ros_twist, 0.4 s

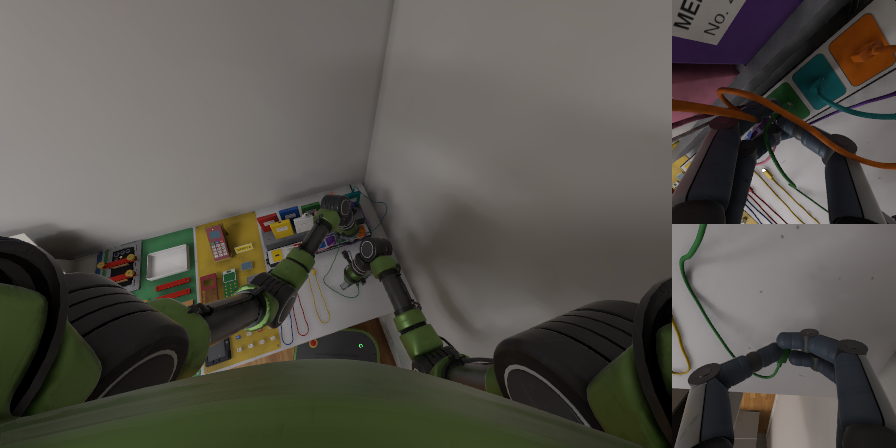R 344 -59 43, 4 -6 -100, 60 -80 7, 0, tips 0 -10 128, 12 2 129, -12 11 131. L 518 6 58, 16 20 -97, -40 -88 -25, 0, tips 0 2 139, 12 -13 147, -12 9 140. Base. Head 3 62. Camera 93 3 953, 47 2 -88, 5 -100 0

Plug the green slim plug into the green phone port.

right_twist: {linear: {x: -0.001, y: 0.001, z: 0.000}, angular: {x: 0.00, y: 0.00, z: 0.00}}
right_gripper: {position: 0.000}
right_thumb: {thumb_x: 0.000, thumb_y: 0.000, thumb_z: 0.000}
right_index: {index_x: 0.000, index_y: 0.000, index_z: 0.000}
right_middle: {middle_x: 0.000, middle_y: 0.000, middle_z: 0.000}
left_twist: {linear: {x: -0.001, y: 0.000, z: -0.007}, angular: {x: 0.00, y: 0.00, z: 0.00}}
left_gripper: {position: 0.000}
left_thumb: {thumb_x: 0.000, thumb_y: 0.001, thumb_z: 0.003}
left_index: {index_x: 0.000, index_y: 0.000, index_z: 0.000}
left_middle: {middle_x: 0.000, middle_y: -0.003, middle_z: 0.001}
cmd_vel: {linear: {x: 0.000, y: 0.000}, angular: {z: 0.000}}
head: {pan: 0.00, tilt: 0.00}
